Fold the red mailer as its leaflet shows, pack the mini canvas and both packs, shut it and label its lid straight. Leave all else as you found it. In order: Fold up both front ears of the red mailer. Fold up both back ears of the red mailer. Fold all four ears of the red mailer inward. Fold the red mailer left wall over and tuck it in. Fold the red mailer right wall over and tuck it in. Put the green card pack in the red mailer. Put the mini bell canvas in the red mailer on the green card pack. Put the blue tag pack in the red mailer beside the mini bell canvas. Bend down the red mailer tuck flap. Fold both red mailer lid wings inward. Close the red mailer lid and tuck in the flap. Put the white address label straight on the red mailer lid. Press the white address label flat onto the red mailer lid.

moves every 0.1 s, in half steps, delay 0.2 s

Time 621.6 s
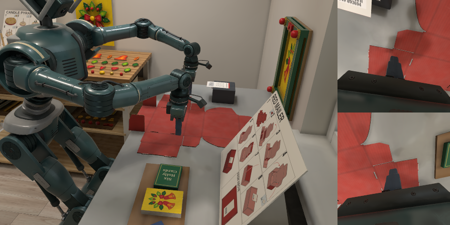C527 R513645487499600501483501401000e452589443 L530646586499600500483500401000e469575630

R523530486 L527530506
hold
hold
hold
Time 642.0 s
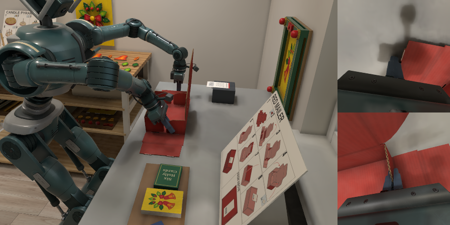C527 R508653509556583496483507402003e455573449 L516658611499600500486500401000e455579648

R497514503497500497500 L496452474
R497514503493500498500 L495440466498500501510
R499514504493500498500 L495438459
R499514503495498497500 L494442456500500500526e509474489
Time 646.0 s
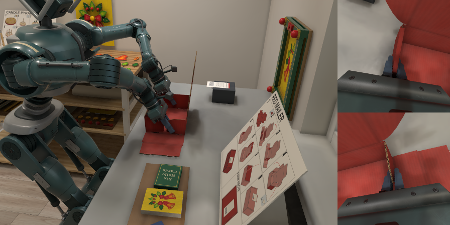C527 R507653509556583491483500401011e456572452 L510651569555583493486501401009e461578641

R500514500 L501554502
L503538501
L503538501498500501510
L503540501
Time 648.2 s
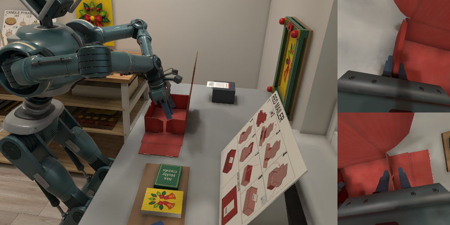C527 R503633504531595495486500401022e450562444 L510654569552585492485500401009e462579640

R477508385503500528500
R480526395502500525500 L500500500496500501500
R482552411502500520500 L500500500492500501500
R487582441 L501500502490500501500
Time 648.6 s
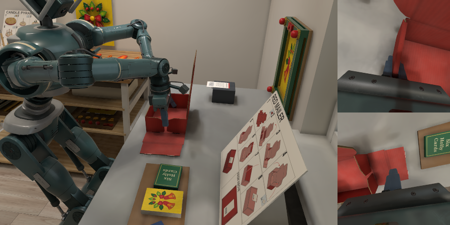C527 R499632480509600499486500401000e441564429 L510654569554584493486500401009e462579641

R495602470499500504500e505542496 L501500502492500501500
R498592492498500501500e513536506
R501568502e511524509 L500502500
R502536512e512518511 L500502500498500501500
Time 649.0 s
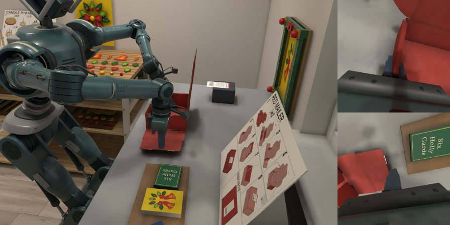C527 R496647467500600501486501401000e439572424 L510654570553584488486495401009e460579643

R503510522e513508513
R503484522e507494508
R502468520e504484507
R504450526e505476509 L498500494502500499500
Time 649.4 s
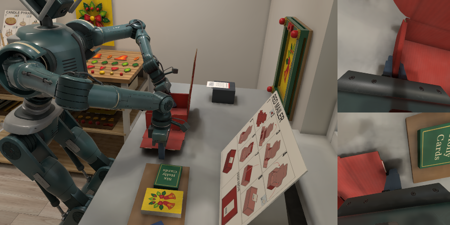C527 R496656469500600500486500401000e441576426 L511654570553584488486494401009e459579643

R504440532502500499510e506472511 L498500492504500499500
R504438539e510468518 L499500492504500499500
R506440544500500500526e514474523 L499500492504502499500
R509444552e518474530 L500500494501502497500
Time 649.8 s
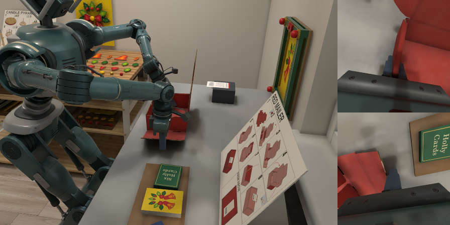C527 R497647473500600500486500401000e442572427 L511654570553584491487498401009e461579642

R508448558502500499528
R508456565516500497500
R510470570528500497528 L499500496
R510494568539500496500
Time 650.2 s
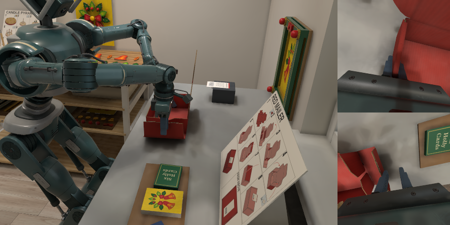C527 R498635483500600500486500401035e445566433 L511654570554584493487500401009e462579641

R510516562542500495523
R507538546542500493500
R504548539538500494490
R504534545527500491500
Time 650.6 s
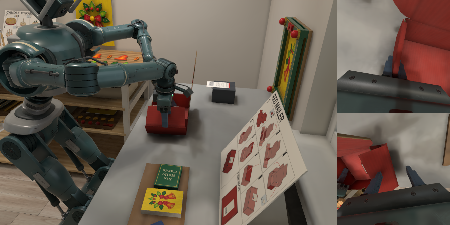C527 R500633497503597525487525404071e445571432 L511654570553584493487500401009e462579640

R507510553515500487480e507510508
R508494556508498479500
R506496551500500473492
R500510534472504473500
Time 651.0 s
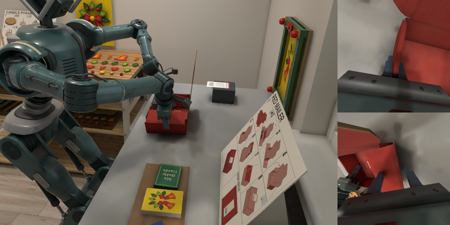C527 R502639507510589544489545411053e445579430 L511654569553584493486500401009e462579641

R499524515445510474497
R499536503438516470500
R500546500445518465497
R499554498462514466500
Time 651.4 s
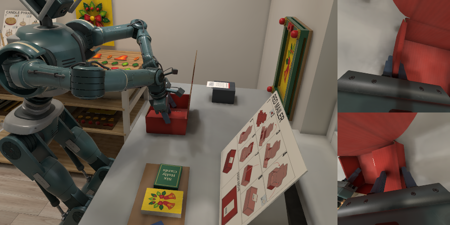C527 R502640514529592526494529404043e449571438 L510654570553585493486501401009e462579641

R497556499478510471487
R496538493491504484500
R496518493499500496483
R498506488
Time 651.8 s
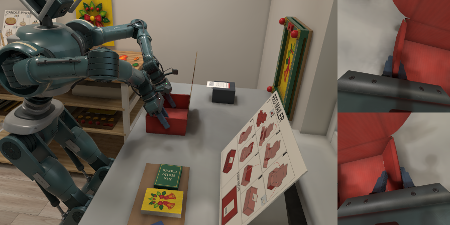C527 R503649513552585493486500401033e456568453 L510654570551586494487501401009e462579640

R497504484503500501490
R498506488498500501490
R499506492496500501490
R500508494495500504490
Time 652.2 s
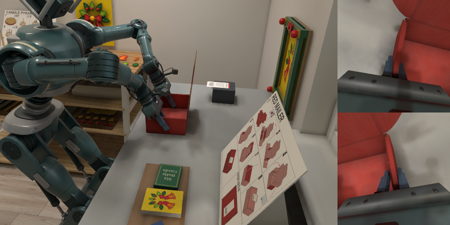C527 R502650511555583494486502401021e455568451 L510654570552585493486500401009e462579641

R499506496497500503492 L502498499
R499504498496500501493
R501500502498500501495
R501498502499500503495
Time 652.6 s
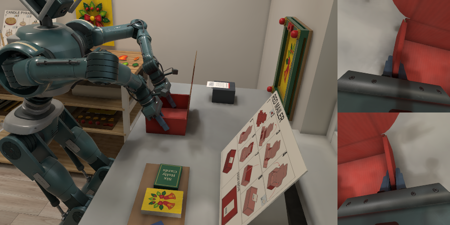C527 R502650510555584493486501401010e455568450 L510654570552585493486500401009e462579641

R501496502
hold
hold
R499498503
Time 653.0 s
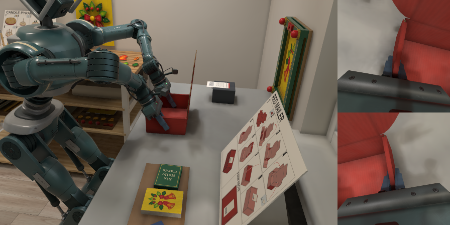C527 R502650510555583491486499401009e455568451 L510654570553585493486500401009e462579641

hold
R499502503
R499516503
R499532503
R498540501
R498548501503500501507
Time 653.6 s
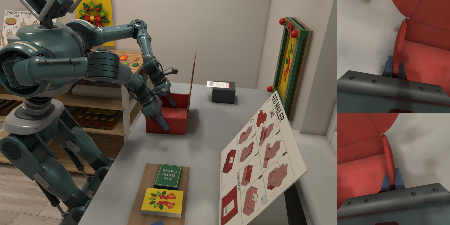C527 R502650510555583492486499401009e455568451 L510654570553585493486501401009e462579641

R496550499e506528506
R498542501e506518511
R500538500e505518509
R500538500499500498510e505526503
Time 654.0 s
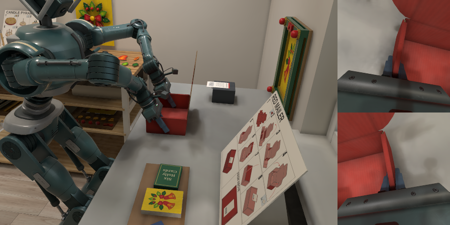C527 R502653510554584492486500401010e456570452 L510654570551586494487501401009e462578640

Re506528504
hold
R503534497498502494500
R503534495
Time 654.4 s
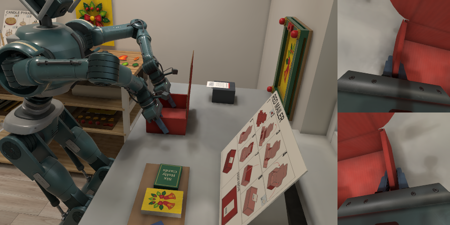C527 R501653510552585494487501401020e456570452 L510654570552585494487501401009e462579640

R503534495496502493491
R503534495496502493500
hold
hold
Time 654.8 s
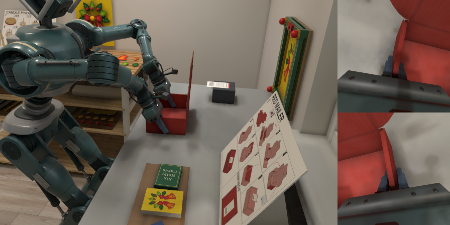C527 R501653511552585495487502401017e455570451 L510654570552585494487501401009e462579641

R503534497
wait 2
R503512497498500492510 L504496494498502494513
R503494497498500492518 L504494494498502494521
R506482498 L501488497499500496500
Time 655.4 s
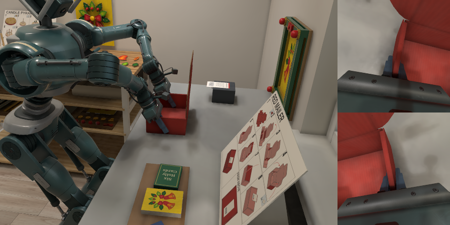C527 R501653510551586493487500401012e455570452 L510654570552585494487501401009e462579641

R503470497499502492500 L501478502
R491442499 L501462502
R480416496500504500500 L501446502500500500500
R477408476502520506500 L499426503501500502500e487462511
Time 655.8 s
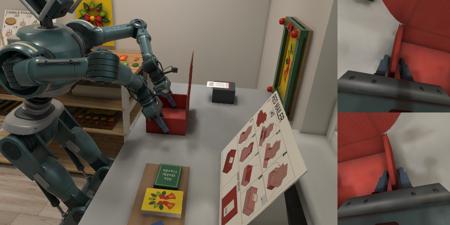C527 R502650510553584493487500401030e455568451 L510651569554584493486500401030e461578641

R481422449504538511500 L497414509502500506500e482458514
R492456425507554516500 L498422526503500516500e475460519
R501486411509562520540 L495438544504500526500
R506502408511564522540 L494452552504500532500
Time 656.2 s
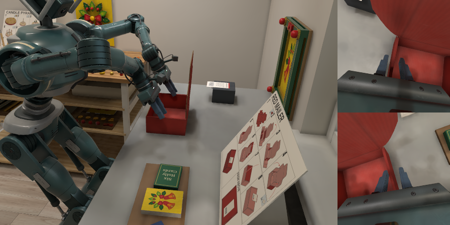C527 R497632505549586487473501404030e450557446 L510636570552585493486501401030e458571644

R508504407514564518540e481508460 L492458553505500534470
R508504407516564516540 L492462553505500534500
R509504406517564513540 L493460555505500534500
R510504408519564513538 L491462556505500534500
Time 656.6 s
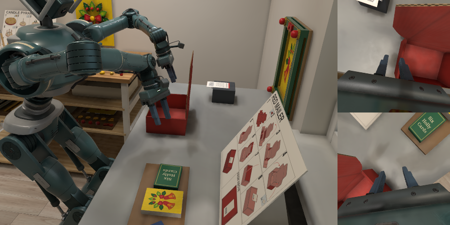C527 R497631486527594478433502426052e446558437 L509625581533594496486501401030e453566648

R510504408520564510500 L491462551504500532500
R509504406521564508500 L493468542502500527500
R511508404521564506500 L495476531502500520500
R511524400520560504500 L497488518
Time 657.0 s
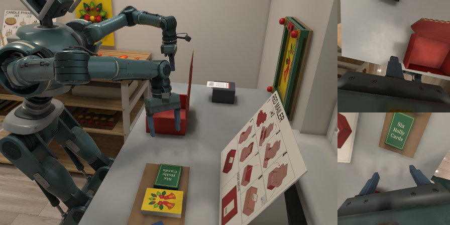C527 R499631467508598483406502465088e440561428 L507616592509600499486500401000e451564648

R511540400518552503500
R508548415513536500500e482524478
R506542441506518498500e492520488
R505524469502506499500
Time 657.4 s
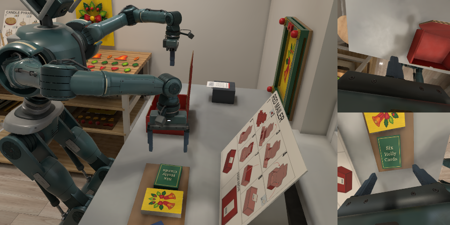C527 R502636446500600497400500509099e434568420 L506613596500600500486500401000e451563648

R501510491500502500500
hold
hold
hold
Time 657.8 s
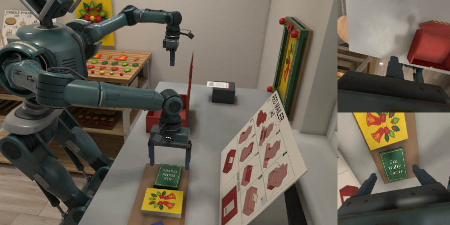C527 R502642438500600500402500518099e432571418 L507613596500600500486500401000e451564648

hold
R498524501
R495548504500498500497
R494554502
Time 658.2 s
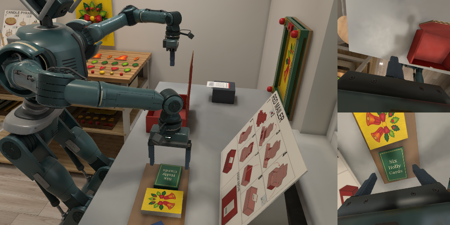C527 R503642438500600500402500518099e432571418 L507613596500600500486500401000e451564648

R498544501500500500497
R500530500
R500518500500500500497
hold
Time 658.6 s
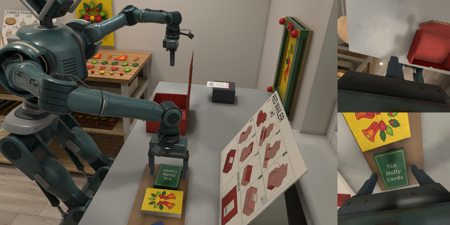C527 R502652438500600500402500517093e433575418 L507613596500600500486500401000e451564648

R500502500500500500497
hold
R500500500500500500497
hold
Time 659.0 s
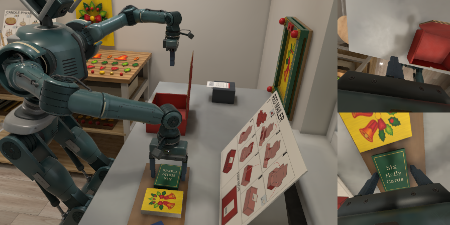C527 R502654438500600500402500517087e434576419 L507613596500600500486500401000e451564648

R500500500500500500497
hold
R500500500500500500497
hold
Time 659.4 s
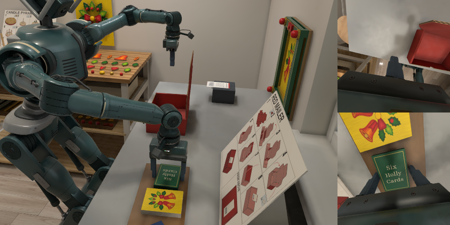C527 R502654438500600500402500517081e434576419 L507613596500600500486500401000e451564648

R500500500500500500497
hold
R500500500500500500497
hold
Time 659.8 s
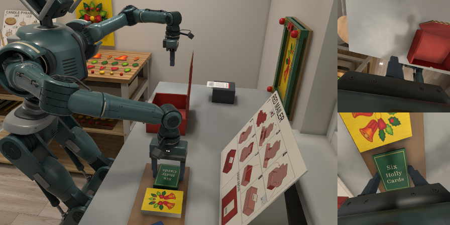C527 R502654438500600500402500517075e434576419 L507613596500600500486500401000e451564648

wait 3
R500470500
R501438502
R500408506500496500500
R500400519500490500500e490452501
R496416554500474500500
